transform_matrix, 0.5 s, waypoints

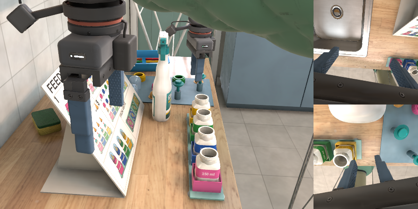R 547 -36 1050, 0 0 -100, 36 -93 0, 38. L 633 525 1208, 0 0 -100, 0 -100 0, 110. Base. Camera 492 874 1430, 17 -86 -48, -98 -20 2
right matrix: 0.932 0.363 0.004 0.547 0.363 -0.932 -0.001 -0.036 0.003 0.003 -1.000 1.050; gripper: 0.038
left matrix: 1.000 0.000 -0.002 0.633 0.000 -1.000 -0.001 0.525 -0.002 0.001 -1.000 1.208; gripper: 0.110
base: 0.000 0.000 0.000

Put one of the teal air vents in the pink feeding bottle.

right matrix: 0.688 0.726 -0.001 0.605 0.726 -0.688 0.001 -0.114 0.000 -0.002 -1.000 1.021
left matrix: 1.000 0.000 -0.001 0.633 0.000 -1.000 -0.002 0.526 -0.001 0.002 -1.000 1.207
